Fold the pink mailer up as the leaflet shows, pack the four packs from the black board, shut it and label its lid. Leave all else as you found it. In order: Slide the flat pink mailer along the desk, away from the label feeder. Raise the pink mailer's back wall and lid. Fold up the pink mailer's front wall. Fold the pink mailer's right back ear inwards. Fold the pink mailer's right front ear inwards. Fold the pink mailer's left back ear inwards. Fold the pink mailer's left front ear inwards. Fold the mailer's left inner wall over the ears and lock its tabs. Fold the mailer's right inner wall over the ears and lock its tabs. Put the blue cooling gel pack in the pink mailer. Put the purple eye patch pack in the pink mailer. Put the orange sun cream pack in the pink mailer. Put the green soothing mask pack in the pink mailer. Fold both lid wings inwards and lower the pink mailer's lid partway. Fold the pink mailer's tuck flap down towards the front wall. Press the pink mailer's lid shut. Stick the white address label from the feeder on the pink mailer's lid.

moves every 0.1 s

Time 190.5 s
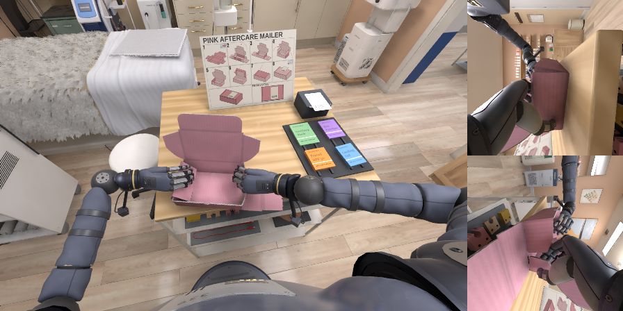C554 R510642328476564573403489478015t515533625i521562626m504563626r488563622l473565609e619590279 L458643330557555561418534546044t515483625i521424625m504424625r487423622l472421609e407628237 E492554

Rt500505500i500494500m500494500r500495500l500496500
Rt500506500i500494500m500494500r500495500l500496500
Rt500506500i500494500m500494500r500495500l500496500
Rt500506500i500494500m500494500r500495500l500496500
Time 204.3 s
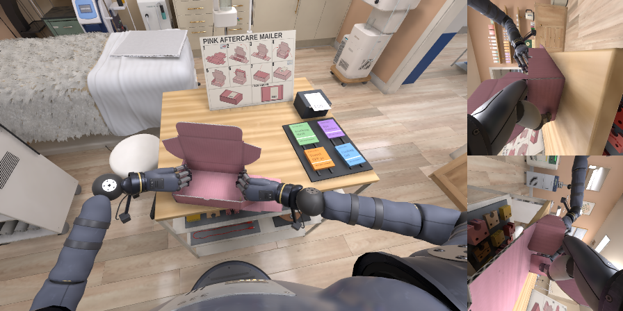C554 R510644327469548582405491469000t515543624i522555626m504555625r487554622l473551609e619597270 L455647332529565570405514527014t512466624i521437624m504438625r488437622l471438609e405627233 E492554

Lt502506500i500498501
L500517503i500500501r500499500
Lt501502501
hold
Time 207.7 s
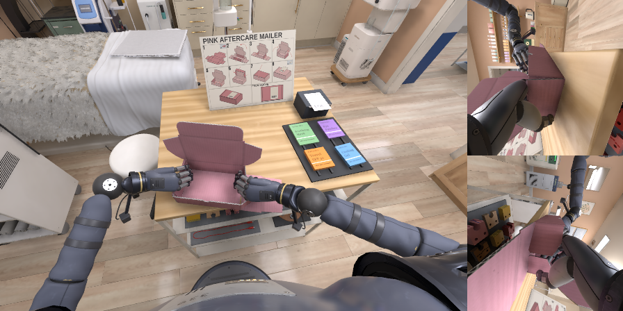C554 R510643326469548582405491469024t515527624i521566625m504566625r488567621l473568609e614608255 L456647332529567569404514526023t514472625i521434625m504435625r488434622l472432609e405627233 E492554

Re490515481
Re487516479
Re483518476
Re478520472
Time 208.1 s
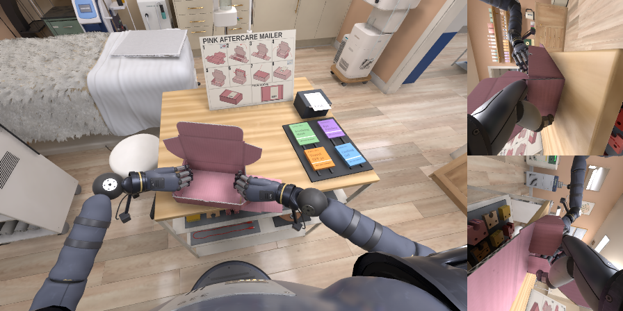C554 R510643326469548582405491469024t515527624i521566625m504566625r488567621l473568609e609614247 L456647332529567569404514526023t514472625i521434625m504435625r488434622l472432609e405627233 E492554

Re472522470
R499496503e471521473
R499482506e480514488 L499514501506501500500
R502470508499501500500e492505502 L499513502
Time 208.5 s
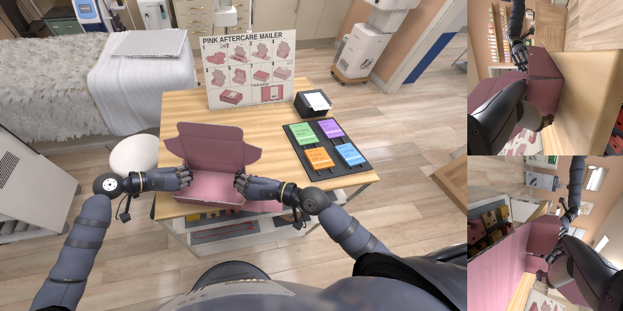C554 R510639326469548582405491469024t515527624i521566625m504566625r488567621l473568609e599622237 L456647332529567569405515526023t514472625i521434625m504435625r488434622l472432609e405627233 E492554

R511467506494502501500e503498506 L499512502506502500500
R522473500488503502500e513491502 L499510501
R535488492482506503500 L499509501506501499500
R545501487476508503500 L499508501505501499500
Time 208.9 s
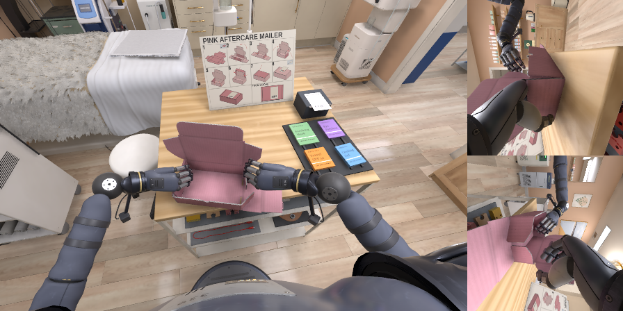C554 R520629325471560575404484476024t515527624i521566625m504567625r488567621l473569609e604618236 L456646332530566569405515527023t514472625i521434625m504435625r488434622l472432609e405627232 E492554

R549506484474508504500e531469481 L499507501505502499500
R550506485474509504500e527469479 L499506501
R550507485474509504500e523470480 L498505501504502499500
R550507485473509504500e519472481 L498504501
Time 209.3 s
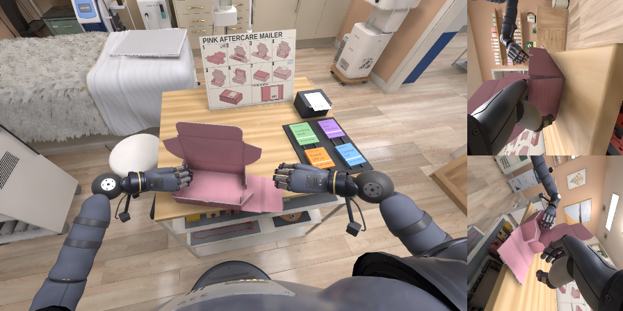C554 R541632316474582551404472497024t515527624i521566625m504567625r488567621l473569609e616605228 L456646332532565569406516529023t514472625i521434625m504435625r488434622l472432609e405627232 E492554

R550507485473509504500e513476483 L498503501
R551508485474509504500e510479486 L499502501503502499500
R552508484474508504500 L499501500
R546507486476507504500 L499501500502501499500
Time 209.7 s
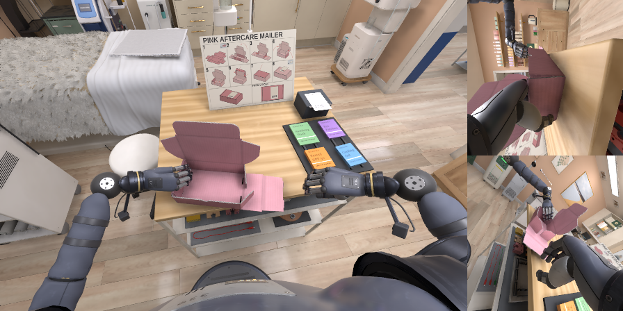C554 R563635307472594520408468520024t515527624i521566625m504567625r488567621l473569609e621596221 L456645332534563570406517531023t514472625i521434625m504435625r488434622l472432609e405627232 E492554

R526505493486505502500
Li500501500
hold
R500501500 Li501502500
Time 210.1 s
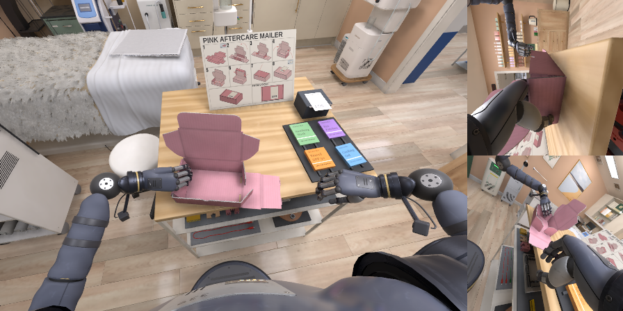C554 R570636305470595509409469528024t515527624i521566625m504566625r488567621l473569609e622594220 L456645332535562570407517531023t515472625i521433625m504435625r488434622l472432609e405627232 E492554

Rt512486501i500510501m500509500r500510500l500511500
Rt511472500i499515502m500511501r501514502l502509500
Rt511473500i499515501m500515503r501514502l502513499 Li500502500
Rt510475497i500515500m500515502r500515501l500513498
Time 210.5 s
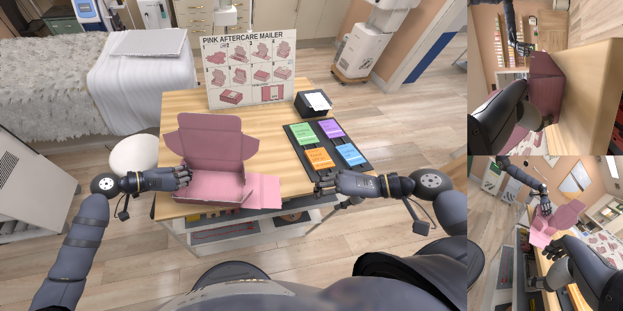C554 R570636305470595509409469528054t525508625i521578627m504576626r488578623l474578609e622594220 L456645332535562570407517531023t515472625i522434625m504435625r488434622l472432609e405627232 E492554

Rt511479495i502515499m501515501r498515500l497512498
Rt511481493i502515498m501515500r498515499l496512497
Rt512483491i502515497m500515499r498515498l496512496 Li499502500
Rt512485489i502515496m500515498r499515497l497512495
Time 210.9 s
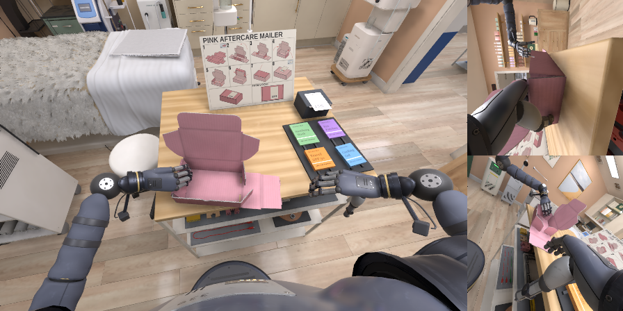C554 R570636305470595509409469528096t541478618i523600625m505598628r486600623l470596606e622594220 L456645332535562570407517531023t515472625i521435626m504435625r488434622l472432609e405627232 E492554

Rt512489490i501514495m500515497r499515496l497511494
Rt512495492i501514494m500515496r499514495l497510494 Lt501499499i500501499
Rt511499494i501513493m500515495r499514494l497510494
Rt512501495i501513493m500515494r499514493l497509493
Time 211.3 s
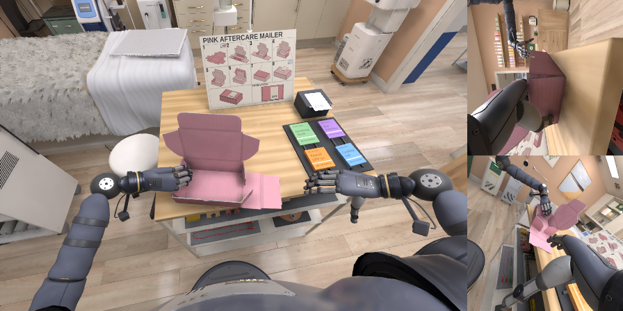C554 R570636305470595509409469528096t557468606i524618618m505618623r485619617l466611598e622594220 L456645332535562570407517531022t515472624i521435625m504435625r488434622l472432609e405627232 E492554

Ri501512493m500515494r499513492l498506495 L499502500
Rt507500497i501510492m500514492r499513491l498504496 Lt500496500m500505500r500505500l500505500
Rt509501495m500514491r499512490l498505494 Li501500500
Rt511501494i501505496m500512492r499511491l498505495 Lt500501500m500505500r500506500l500505500
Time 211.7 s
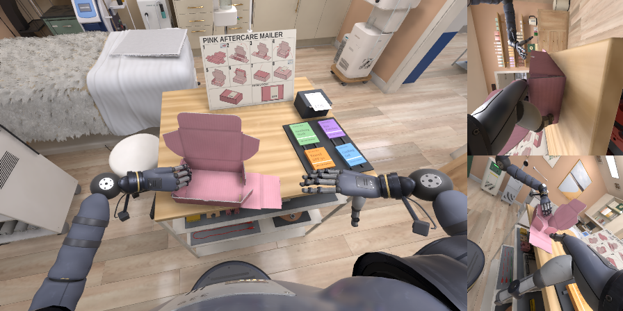C554 R570636305470595509409469528096t567471603i525631610m505635615r484634607l464617592e622594220 L456645332535562570407517531020t515471624i521435625m504437626r488437622l472435609e405627232 E492554

Rt511500493m500508495r499508493l498506494 Lm500506500r500506500l500505500
Rt510500492i501505496m500506496r499505495 Lt500495499i499503499m500501499r500503500l500503500
Rt512498487i500505495m500505496l499502497 Lt501488497i499506498m500502498
Rt512498486i500505495m500505496l499502497 Lt501481495i499508498m500503498
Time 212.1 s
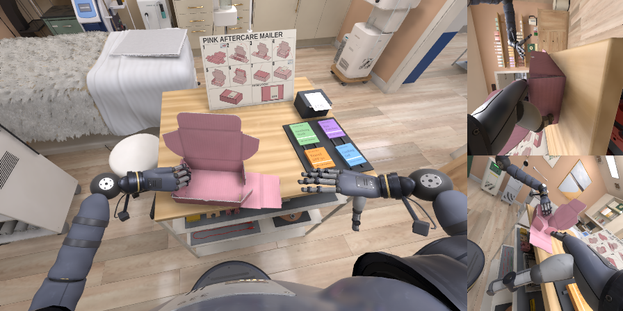C554 R570636305470595509409469528096t584475594i526636606m505647607r482645598l462623586e622594220 L456645332535562570407517531017t515470624i521436625m504440625r488443622l472440609e405627232 E492554

Rt511501489i500504495m500504496l499503496 Lt501484495m500505498
Rt509503492i501504495m500504497 Li500506499m500505498r500503499
Rt508502491i501504494m500503497l499502497 Li500506499m501506498r500505498l501501500
Rt508501488l499500500 Lt502488496l501502500
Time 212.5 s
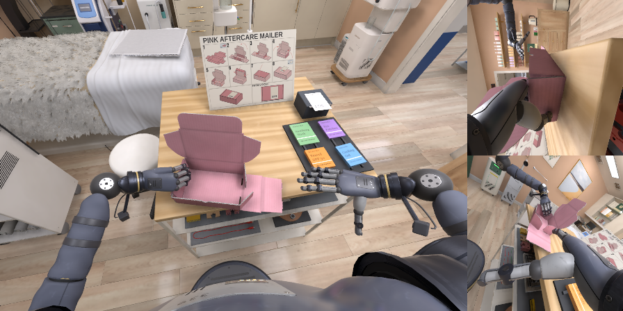C554 R570636305470595509409469528096t598481582i527641599m505653602r482645597l461626582e622594220 L456645332535563570406517531010t515466623i521440624m504442625r487443622l472440609e405627232 E492554

Rt509502487i500502498l500499501 Lt502487496
Rt508503489l501498502 Lt502486496
Rt506503490 L500502499501499500500r501503499l500501500
Rt507502486l501499501 L501502497501496500500
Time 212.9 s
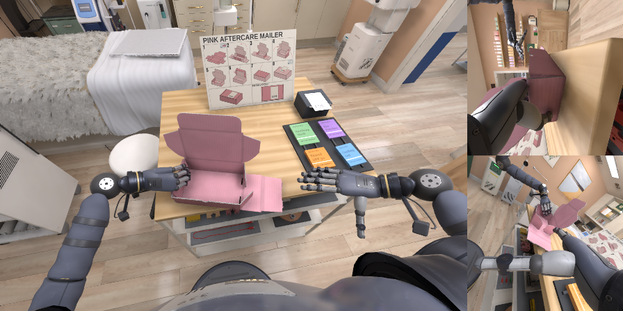C554 R570636305470595509409469528096t609487569i527644597m505653602r482645597l462624584e622594220 L456645332534563570406517531009t515465623i521441624m505442625r487443622l473442609e405627232 E492554

Rt506502485 L502501495501493500500t502486495i500505498m500505498l500501500
Rt505502488 L503501493501491500500t502485495r501504498
Rt504502487 L504501492501491500500
Rt504503488 L504501493501491500500
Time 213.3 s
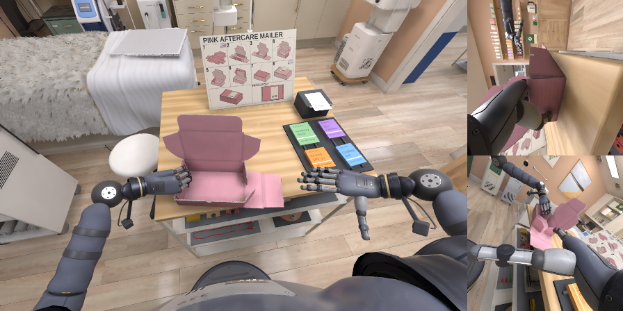C554 R570636305470595509409469528096t616492553i527643597m505653602r482645597l462623585e622594220 L457645330526563573403516520009t515466624i521442624m505442625r488443622l473443609e407628226 E492554

Rt504504488 L504500493501491499500
Rt503505488 L505500493501490499500i499504499
Rt502504486 L504500494501491500500
hold
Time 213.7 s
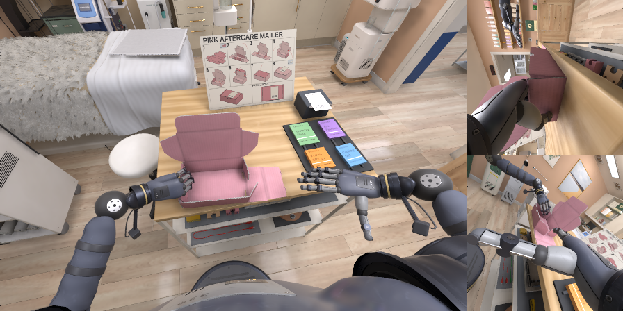C554 R570636305470595509409469528096t621499537i527643597m505653602r482645597l462623585e622594220 L458645327516563576402516507009t515465624i521441624m505442625r488443622l473443609e411629218 E492554

hold
L500500500
hold
R495506501499500498500 Lt504480493i500507498m500506498l500502499
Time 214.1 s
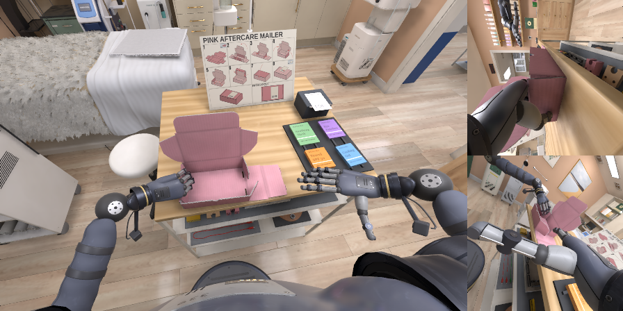C554 R570636305470595509409469528096t621500532i527643597m505653602r482645597l462623585e622594220 L458645326515563577402516506008t515465624i520441624m505442625r488443621l473443609e412629218 E492554

R480525502498499494500 L500502500t505469486i500513495m500509496r500506498
R465539502497499491500 L500503500
R457536497498502492500 L500504501t504470486i499513495m500510496r500506497
R455527490500505495500 L500505500r501507497l501501500
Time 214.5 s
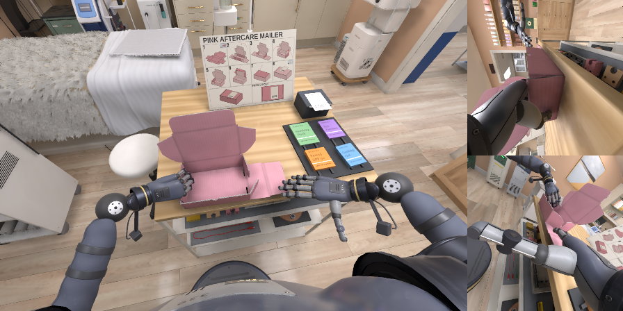C554 R558649305481598505407480529096t621500532i527643597m505653602r482645597l462623585e623595227 L458646326515563576402516506004t515463623i521444624m504444624r487444621l472444609e411629218 E492554

R454519484500506498500 L500506500
R459513490500505500500 Li500512495r501506498
R476505511501502501500
R490501530501499501500 L500507501
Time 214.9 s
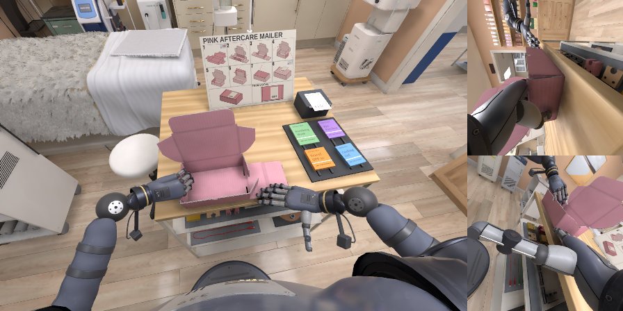C554 R543655302483598506408482535096t621500532i527643597m505653602r482645597l462623585e617604230 L458646327515563576402517506004t515463623i521444624m504444625r488444621l472444609e411629219 E492554

R488502535500497501500
R478504530500496500500
R469504519500495500500m499500501e478524527
R466503507500496500500m499498503e478521518
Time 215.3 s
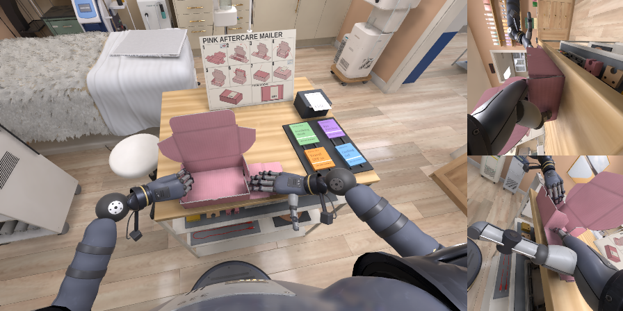C554 R534657315482598506406481530096t621500532i527643597m504654601r482645597l462623585e611613244 L458646327515563576402516506004t515463623i521444624m504444625r488444621l472444609e411629218 E492554

R470503493500497500500e484515505
R478502486e490509496
R488502490i501501500m501498503
R496501497i502501499m503498502
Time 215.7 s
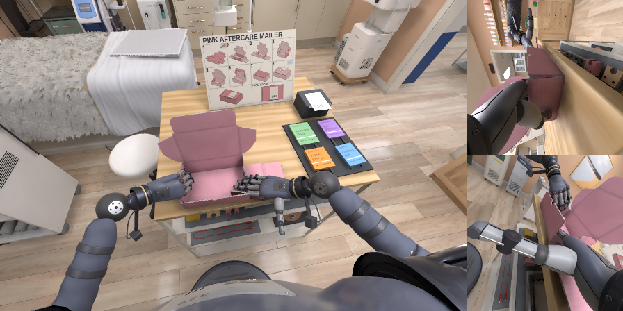C554 R524657312482598505406481528096t621500532i526644597m503653603r482645597l462623585e606617244 L458646327515563576402516506004t515463623i521444624m504444625r488444622l472444609e411629219 E492554

Ri503501499m504501499
Ri503501498m504504494
Ri503502497m503504494 Lt506470485r501507497l502502499
Ri503503496m499504494
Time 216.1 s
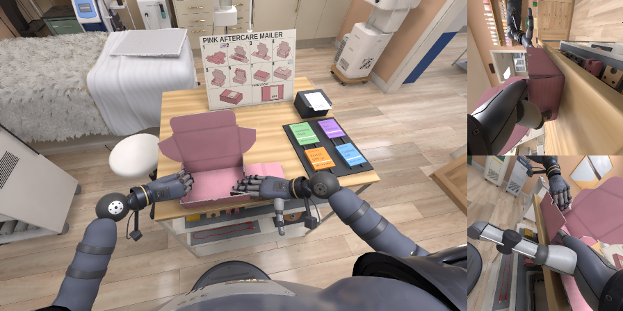C554 R524657312481598505406481528096t621500532i528645595m507655601r482645597l462623585e606617244 L458646327515563576402516506004t515463623i521444624m504444625r488444622l472444609e411629218 E492554

Ri501500499m497504494
Ri500499500m496504494
Ri498499501m498503497
Ri497497504m500502498r500499501
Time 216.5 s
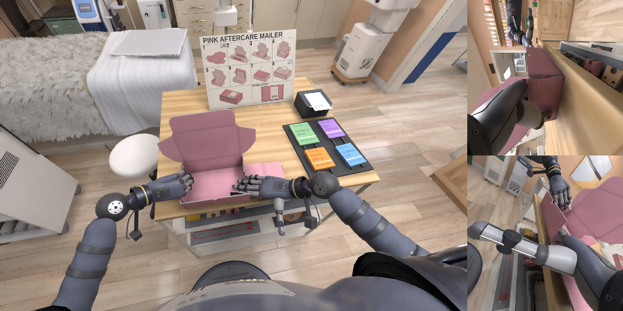C554 R525657312482598505406481528096t621500532i527645594m504657598r482645597l462623585e606617244 L458646327515563576402517506004t515462623i521444624m504444625r488444621l473444609e411629218 E492554

Ri497495507m501499501
Ri499495507m501496505r501499501
Ri502495506
Ri504497503
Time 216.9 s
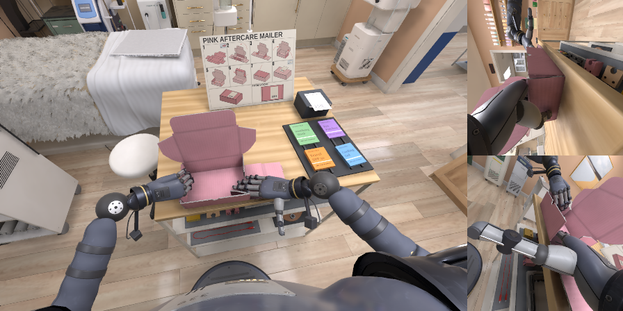C554 R524657312481598505406481528096t621500532i524641600m505654601r483644598l462623585e606617244 L458646327515563576402516506004t515462623i521444624m504444625r488444621l473444609e411629218 E492554

R499501501i507503496r500500499
Ri507503495
R499501501i506503495
Ri503503494m499499501
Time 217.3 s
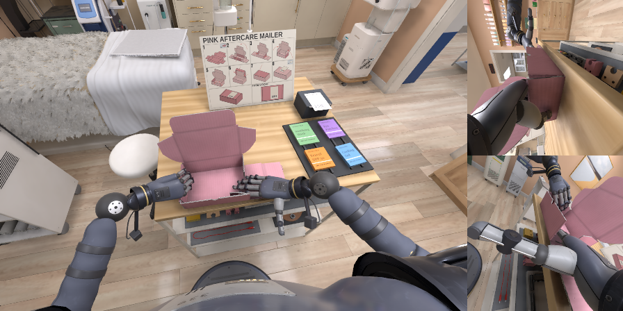C554 R524657312481598505406481528096t621500532i530643597m505654601r483644597l462623585e606617244 L458646327515563576402516506004t515462623i521444624m504444625r488444621l473444609e411629218 E492554

Ri499503495m498497502
Ri495502498r499500501
R511499501i491497505m498496504
R528497502i492497505
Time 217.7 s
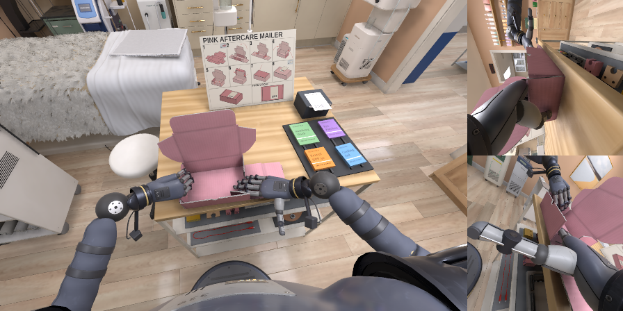C554 R525657312481598505406480527096t621500532i527646593m504653601r482645597l462623585e607616244 L458646327515563576402516506004t515462623i521444624m504444625r488444621l473444609e411629218 E492554

R539494503i496496505m500496506
R541491505500499500500i502497504m501496506
R538482509500497500500i505500501m502497505e521476501
R533473514501494499500i505501499m502501499e518478507
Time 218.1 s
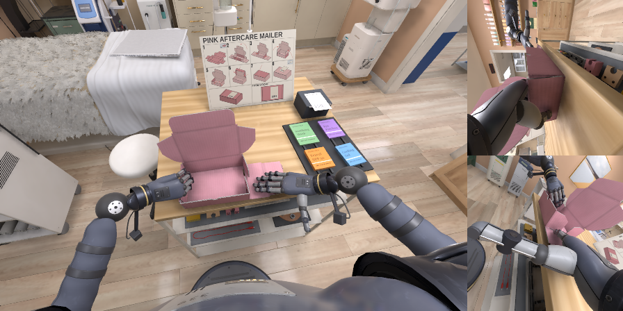C554 R543652314481598506405480525096t621500532i524642599m504649608r482645598l462623585e617605242 L458645327515563576402516506004t515462623i521444624m504444625r488444621l473444609e411629219 E492554

R515471515506492499500i503501498m501504495
R493473516514489500500i502503496m500504495
R475477515520488500500i501504495 Li499511496m501508497l500501500
R466481514523488500500i501504495
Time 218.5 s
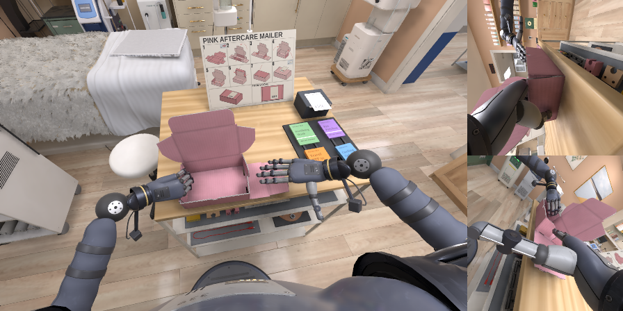C554 R544642319480596517403478510096t621500532i527642599m505653603r482645598l462623585e619603247 L457646327515563576402517506004t515462623i521444624m504444625r488444621l473444609e411629218 E492554

R463483513524488501500i500503496
R463484513524488501500i500503496 Lm500509496r501507496l502502499
R463484513524488501500
R463484514524488501500
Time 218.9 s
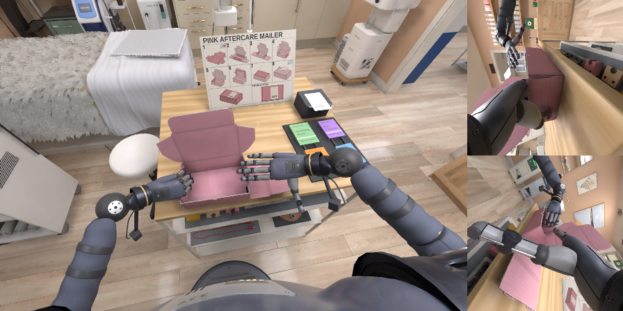C554 R526633327474583549404480482096t621500532i527645596m505653602r482645598l462623585e613610253 L458646327515563576402517506004t515462623i521443624m503444625r488444621l473444608e411629218 E492554

R463484514524488501500
R464485514523488501500
R475489510516491501500e484511511
R489496505507496501500 Lr500506497l501501500
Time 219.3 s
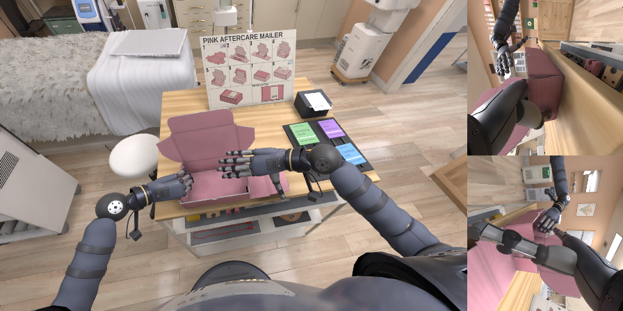C554 R513626333464566567408488462096t621500532i527645595m505653602r482645598l462623585e605616259 L458646327515563576402517506003t515462623i521443624m503444625r488444621l473445608e411629218 E492554

R498500501
hold
hold
hold
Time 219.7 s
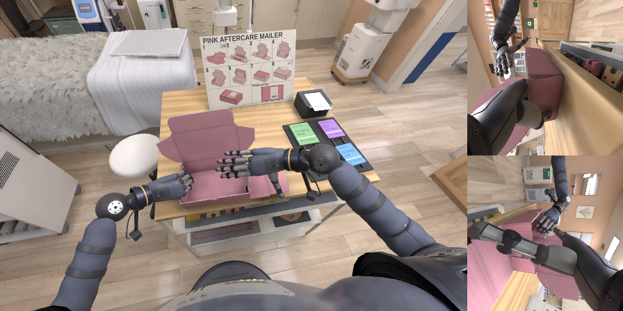C554 R512626333463563568409489460096t621500532i527645595m505653602r482645598l462623585e604617259 L458646327515563576402517506004t515462623i521443624m503444625r487444621l472444609e411629218 E492554

Rt495493523i497483517m499469520r505466522l506489512
Rt477487554i494449530m499441523r506450524l510473522
Rt450488572l509475519
Rt423500564i498467511r501480503l504484510
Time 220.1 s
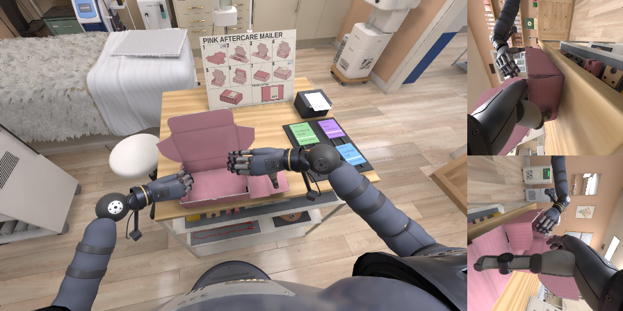C554 R512626333463563568409489460096t598487586i521602624m504601625r488599621l471601604e604617259 L458646327515563576402517506004t515462623i521443624m503444625r487444621l472444609e411629218 E492554

Rt417513539i500482502m500490500r500487500l501494503
Ri500486501m500488500r500488500l501492503
Rt474512503i500489500m500488500r500488500l501494502
Rt493509500i500489500m500488500r500488500l501490502
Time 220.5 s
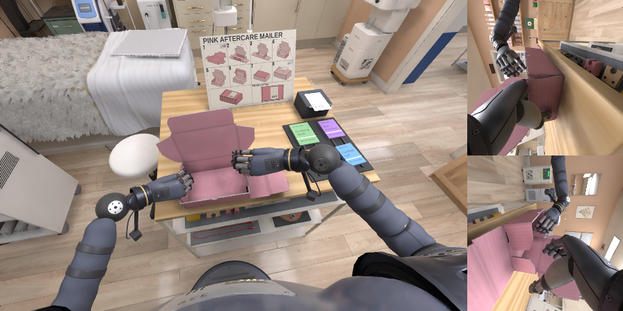C554 R512626333463563568409489460068t517500625i521582626m504585625r488584621l472590609e604616259 L458646327515563576402517506004t515462623i521443624m503444625r487444621l472444609e411629218 E492554

Rt498508500i500495500m500490500r500495500l501487501
Rt499510500i500495500m500495500r500495500
Rt500511500m500496500l500496500
Rt500510500l500498500
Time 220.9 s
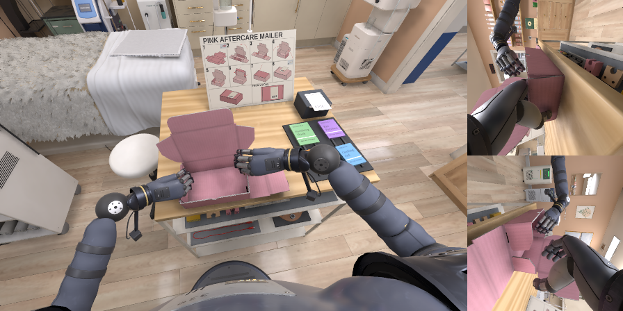C554 R512626333463563568409489460048t515512625i521575626m504576625r488576621l473578610e604616259 L458646327515563576402517506004t515462623i521443624m503444625r487444621l472444609e411629218 E492554

Rt501503499i500497499m500497499
Ri500500499m500499500l500501500
Rt500504500i500499500m500499500l500500499
Rt500514498i500495499m500498499
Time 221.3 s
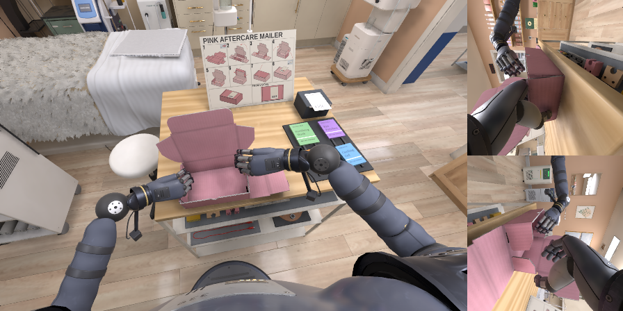C554 R512626333463563568409489460040t515518624i521573625m504573625r488575621l473577609e604616259 L458646327515563576402517506004t515462623i521443624m503444625r487444621l472444609e411629218 E492554

Rt500501500i500501500m500501500
Rt500498500
Ri500504501l500500501 Lt505471486r501505498l501502499
L501506501t503480492i499508497m501506498r501503499l501501500
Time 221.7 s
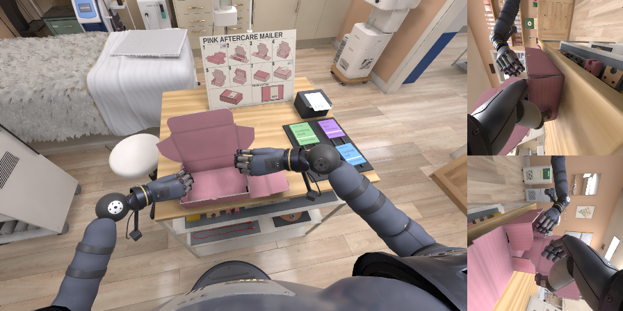C554 R512626333463563568409489460040t515519624i521574625m504574625r488575621l472577609e604616259 L458646327515563576402517506004t515462623i521443624m503444625r487444621l472445608e411629218 E492554

L501505501t501495499i500502500m500501500r500501500l501500500
L501503501t500501500i500499500m500499500r500499500l500499500
L500501501t500502500i500498500m500498500r500498500l500497500
L500500501t500503500i500496500m500497500r500497499
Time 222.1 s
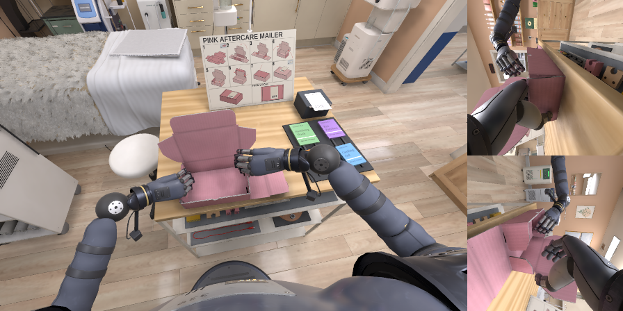C554 R512626333463563568409489460040t515519624i521574626m504574625r488575621l473577610e604616259 L458645327515563576402517506010t515466624i521440625m503442626r487442621l472442609e411629218 E492554

L499499500m500497500r500497499l500496500
L499498500t500501499i500498499m500498499
L500498500m500499499
hold
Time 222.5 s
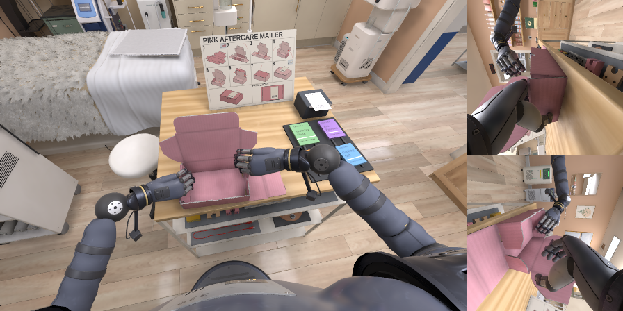C554 R512626333463563568409489460040t515519624i521574626m504574625r488575621l473577610e605616259 L458645327515562577402516506016t515469623i521436624m503439625r487440620l472439609e411629218 E492554

Lt500500499i500498501m500499500r500497501l501497500
L500500500t500497500i500500501m501501500r500502501l501500500
Lt501490498i500504499m501503499
Lt501483495i500509497m501505498
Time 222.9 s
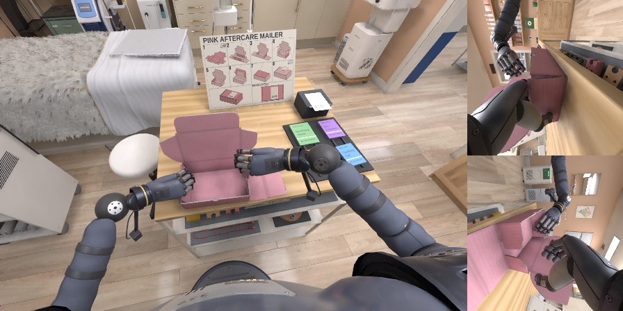C554 R512626333463563568409489460040t515519624i521574626m504574625r488575621l473577610e604616259 L458645327515562577402516506014t515466623i521436625m504439625r487441621l473439609e411629218 E492554

R499506501500501500500t500505501i500494500m500495500r500495500l500497500 Lm500505498
R498517502499503500500 Lt501490497i500504499m500505498r501503499
R497526503499505500500t500505500i500494500m500495500r500495500l500497500 Lt501495499i500500501m500503499r501504498l500501500
R496528503499505499500t500505500i500494500m500495500r500495500l500496500 Lt501497500i500498501m500502500r501504499
